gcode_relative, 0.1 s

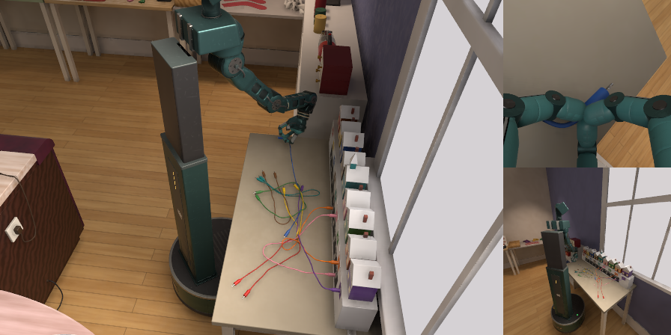R 434 102 48, -40 36 -84, 27 92 27, 1, tips 0 -10 137, 5 3 134, -9 5 137. Base. Camera -496 -1215 1309, 37 64 -67, 88 -48 2

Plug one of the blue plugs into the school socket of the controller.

G91 G1 X0.6 Y0.6 Z-0.1 A0.1 B0.0 C-0.5 S0.0
